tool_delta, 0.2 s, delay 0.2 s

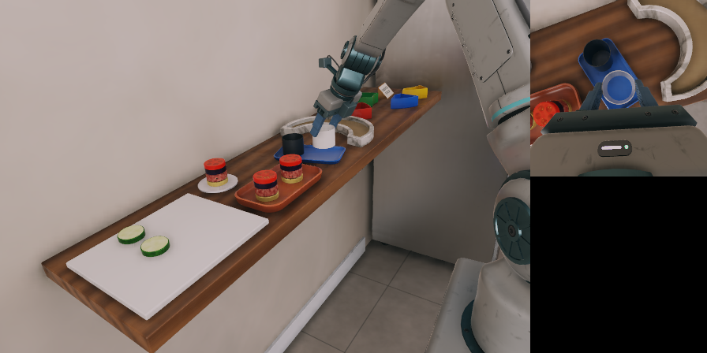R 123 331 968, -33 85 40, 78 1 62, 59. Camera 414, -4 43 90, 100 10 0

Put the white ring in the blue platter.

R497500504499500501498
